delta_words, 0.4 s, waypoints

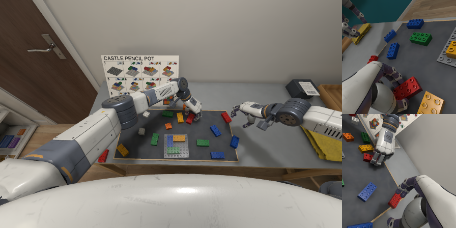R 330 554 313, 0 100 0, -51 0 86, 54, tips 15 12 124, 23 82 125, 6 81 125, -10 40 66, -21 39 60. L 122 666 401, 0 100 0, -89 0 46, 29, tips 15 -23 125, 24 -68 125, 6 -67 126, -10 -40 66, -22 -39 60. Base. Head -1 58. Camera 696, 0 85 53, 100 0 0

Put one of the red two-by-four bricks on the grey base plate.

R right 0 close 1t500500500i500500500m500501500r500500500l500500500 L up 1 away 1 tipaway 0 close 17t502477493i498509497m500510496r500500497l501500498 B500500500
